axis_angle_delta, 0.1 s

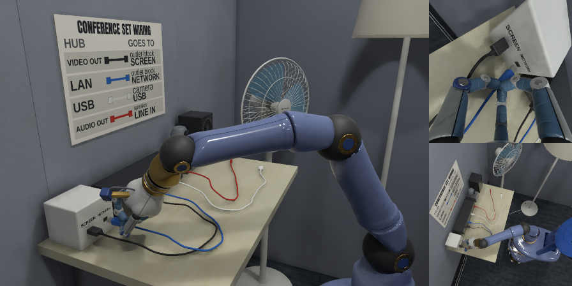R 623 280 42, 63 -3 -78, 36 -88 32, 1, tips 0 -8 133, 6 4 130, -7 7 134. Base. Camera 156 792 441, 40 -87 -30, -91 -42 0

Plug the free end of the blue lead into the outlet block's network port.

position: 0.4 0.0 -0.1; rotation: 0.47 0.57 -0.67 3.3; gripper: 0.0; thumb: 0.0 0.7 -0.5; index: -0.3 -0.2 -0.2; middle: 0.8 -0.7 -0.7
base: 0.0 0.0 0.0
